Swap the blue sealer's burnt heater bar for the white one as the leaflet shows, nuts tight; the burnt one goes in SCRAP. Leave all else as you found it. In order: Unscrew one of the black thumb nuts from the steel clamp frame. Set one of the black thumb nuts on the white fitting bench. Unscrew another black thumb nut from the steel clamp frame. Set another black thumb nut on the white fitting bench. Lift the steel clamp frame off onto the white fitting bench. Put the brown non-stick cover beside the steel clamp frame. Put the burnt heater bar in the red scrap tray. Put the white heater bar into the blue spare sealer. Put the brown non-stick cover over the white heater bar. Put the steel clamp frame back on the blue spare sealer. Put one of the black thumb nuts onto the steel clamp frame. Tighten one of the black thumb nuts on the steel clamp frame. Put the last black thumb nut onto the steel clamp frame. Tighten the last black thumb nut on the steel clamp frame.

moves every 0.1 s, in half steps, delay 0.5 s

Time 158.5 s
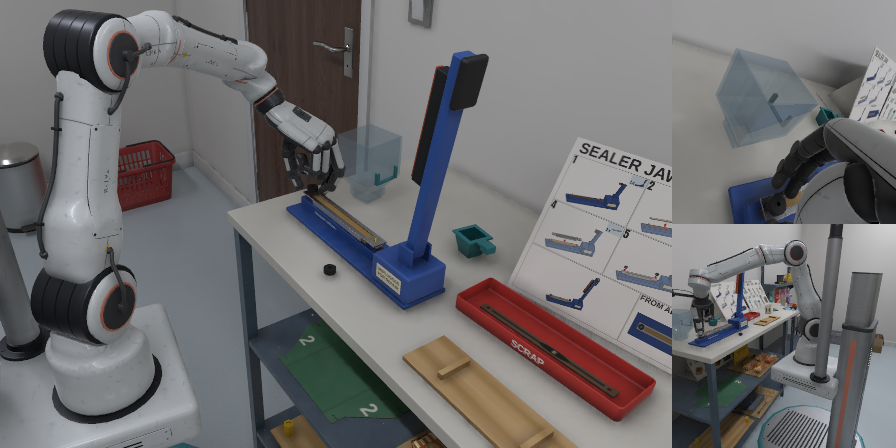C531 R486644544500600499598500480035t521538676i534594678m509595678r486557593l470556584e417548454

Rt500503500i500495500m500501500
R498500498500502500500t501504499i499497499m500497498
R498500498500516500500t502516495i498491497m500491496r500501497l500500497
R500500498500536500500t502521493i498489496m499487495r500500496l501500496
R500500500500554500500t503521493i498488496r500500496
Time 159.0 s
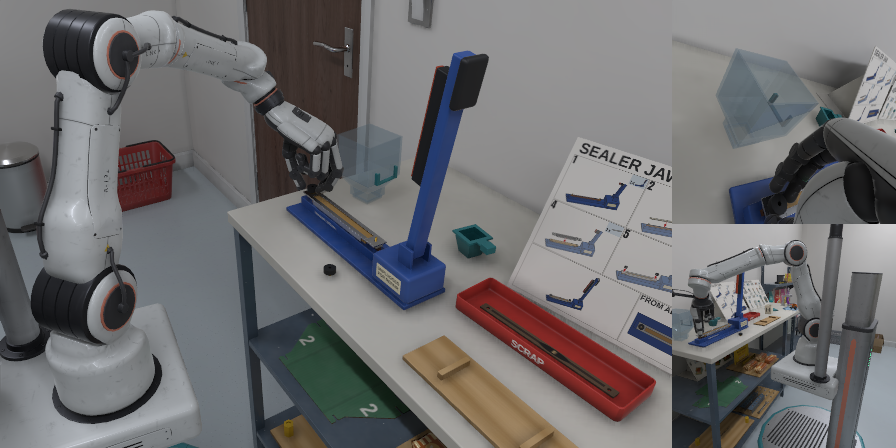C531 R486644544500600500598500479021t521545676i534586678m509587678r486557593l470556584e417548454

R500498500500564502500t504524491i498487495m499487494r500500496l501501496
R500500498500570502500t505527490i497486495m500486494r500500496
R500500498500572500500t506527489i497485494m500485493r500501496l500501497
R500500498500572502500r500501496l500501497
R500500498500570502500r500501496l500501497
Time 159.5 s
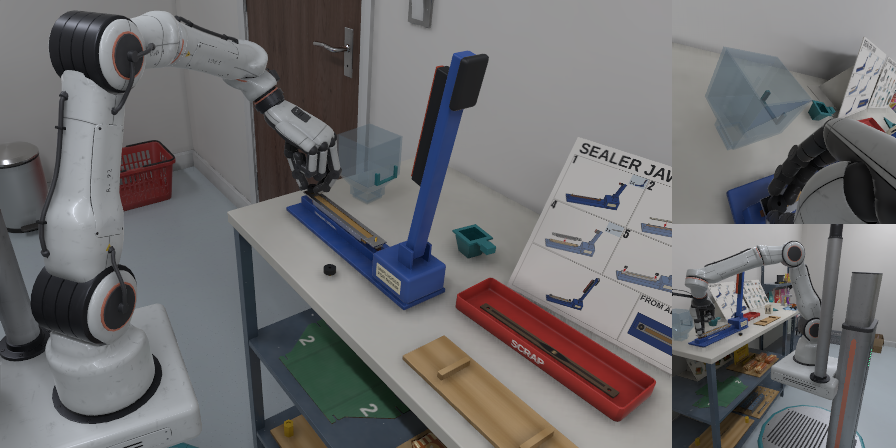C531 R486644544500600500594500466015t520548676i534584678m509585678r486557591l470556582e418550458

R500498498500558502500
R500498498500546502500t508527490r499501497l500501497
R498500498500526502500t508525492i496488496m499486494r499502498
Rt508526491i496487495m499486494r499502498l500501498
Rt508528490i496486495m499485493r500502499
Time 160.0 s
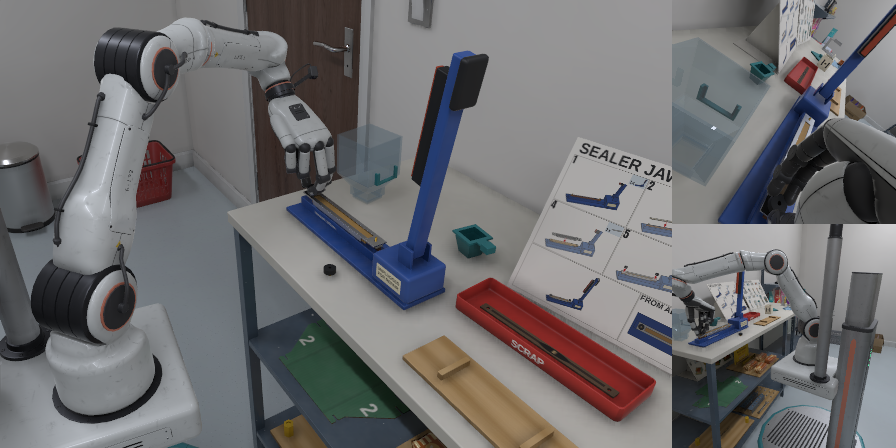C531 R487644545501600500560500420013t519549675i535583678m509585678r486557585l470557577e426560475

Ri496485494r500502499
Rt505521493i497489496m499489495
Rt502507498i499496499m500496499r500499500
R498498498t500499500i500501500m500501500
Rt500499500i500501500m500501500
